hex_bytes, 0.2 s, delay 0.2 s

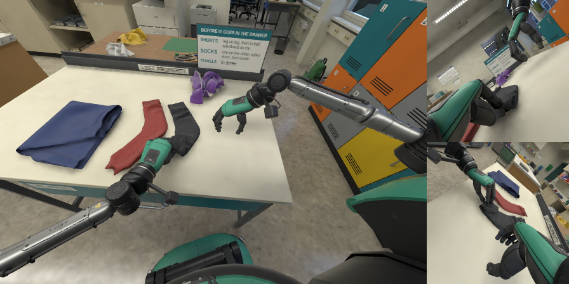R 77 376 353, 1 100 0, -98 1 19, 54, tips 15 12 125, 21 81 125, 4 81 125, -13 82 122, -27 83 110. L -117 426 293, 16 77 62, -20 64 -74, 0, tips 16 -38 125, 22 -52 126, 4 -52 128, -12 -47 122, -28 -49 109. Base. Head -17 41. Camera 1226, 5 79 62, 100 -6 0

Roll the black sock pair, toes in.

8008008008008008007168008008008008008008008008008008008008008008008127EF7B878C801800FFF800800800800800800800800800800800800800800800800800800800800
